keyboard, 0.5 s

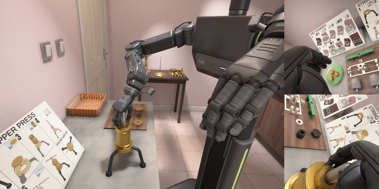R -60 380 581, 1 100 2, -68 2 -73, 34, tips 10 16 104, 21 62 105, 5 63 105, -9 36 47, -18 35 43. L 139 126 213, 0 100 0, 91 0 42, 81, tips 13 10 103, 18 -89 104, 3 -90 105, -11 -90 102, -24 -88 86. Base. Camera 599, 2 40 92, 100 -4 0

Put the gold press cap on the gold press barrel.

R> q23 z12 thumb 1 -9 0 index 0 7 0 middle 0 7 0 ring 0 0 2 little 0 0 2 L> s1
